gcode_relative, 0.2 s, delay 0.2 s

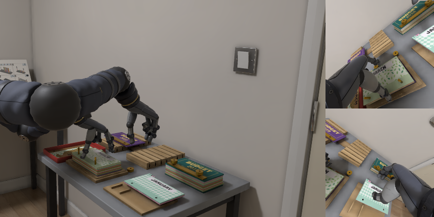R 574 -242 162, -1 4 -100, 99 16 0, 46, tips 15 16 124, 24 77 125, 6 78 125, -10 40 66, -21 39 59. L 499 -59 67, 2 -2 -100, -98 -20 -2, 96, tips 15 12 123, 24 -103 125, 6 -105 126, -10 -41 66, -21 -39 59. Base. Camera 104 -1150 482, 50 84 -21, 86 -51 4

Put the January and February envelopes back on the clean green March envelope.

T1 G91 G1 X7.1 Y-42.7 Z-15.8 A2.3 B0.5 C-1.7 S45.5
T2 G91 G1 X14.3 Y-27.9 Z8.1 A-2.3 B-0.7 C1.3 S72.8
T2 M100 (middle) 0.0 6.4 1.3
